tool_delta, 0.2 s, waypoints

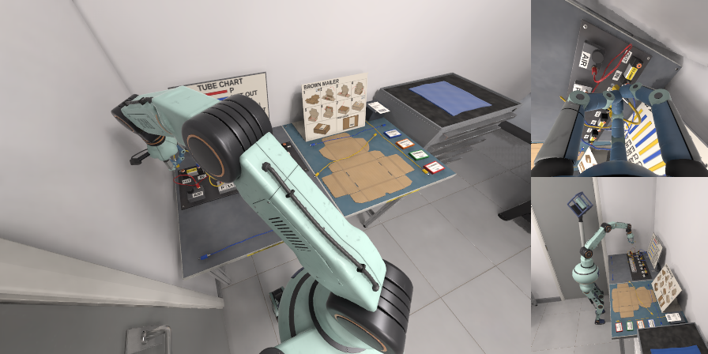R -345 510 453, -6 97 22, -26 -22 94, 0, tips 0 -4 139, 10 2 143, -10 2 143. Base. Head -20 53. Camera 709, 0 80 60, 100 0 0

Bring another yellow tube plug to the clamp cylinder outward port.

R505521511482508475523t500516489i469486472m531486472 B500500500
